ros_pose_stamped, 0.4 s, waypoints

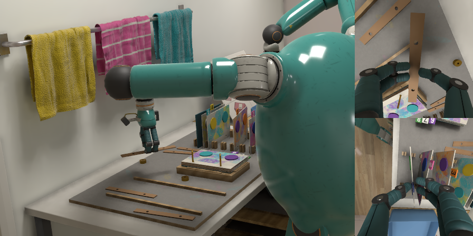R 370 -195 198, 7 6 -100, 85 52 9, 9, tips 0 -13 145, 12 12 146, -12 13 147. L 469 268 102, 0 1 -100, 96 -30 0, 15, tips 0 17 130, 12 -15 131, -12 -15 131. Base. Camera -927 1153 655, 78 -57 -26, -60 -80 -7
right_pose: {position: {x: 0.3696, y: -0.1951, z: 0.1980}, orientation: {x: 0.488, y: 0.872, z: 0.042, w: 0.017}}
right_gripper: {position: 0.0087}
right_thumb: {thumb_x: 0.0000, thumb_y: -0.0134, thumb_z: 0.1453}
right_index: {index_x: 0.0115, index_y: 0.0121, index_z: 0.1462}
right_middle: {middle_x: -0.0115, middle_y: 0.0126, middle_z: 0.1468}
left_pose: {position: {x: 0.4693, y: 0.2677, z: 0.1021}, orientation: {x: -0.805, y: -0.594, z: -0.002, w: 0.002}}
left_gripper: {position: 0.0147}
left_thumb: {thumb_x: 0.0000, thumb_y: 0.0170, thumb_z: 0.1297}
left_index: {index_x: 0.0115, index_y: -0.0148, index_z: 0.1308}
left_middle: {middle_x: -0.0115, middle_y: -0.0148, middle_z: 0.1307}
base: {forward: 0.0000, left: 0.0000, turn_left: 0.000}

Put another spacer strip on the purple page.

right_pose: {position: {x: 0.3698, y: -0.1952, z: 0.1973}, orientation: {x: 0.488, y: 0.872, z: 0.042, w: 0.017}}
right_gripper: {position: 0.0089}
right_thumb: {thumb_x: 0.0000, thumb_y: -0.0137, thumb_z: 0.1454}
right_index: {index_x: 0.0115, index_y: 0.0125, index_z: 0.1464}
right_middle: {middle_x: -0.0115, middle_y: 0.0122, middle_z: 0.1463}
left_pose: {position: {x: 0.3931, y: 0.1999, z: 0.1121}, orientation: {x: -0.939, y: -0.343, z: 0.005, w: 0.005}}
left_gripper: {position: 0.0001}
left_thumb: {thumb_x: 0.0000, thumb_y: 0.0110, thumb_z: 0.1266}
left_index: {index_x: 0.0115, index_y: -0.0109, index_z: 0.1287}
left_middle: {middle_x: -0.0115, middle_y: -0.0099, middle_z: 0.1286}
base: {forward: -0.0001, left: -0.0002, turn_left: 0.000}
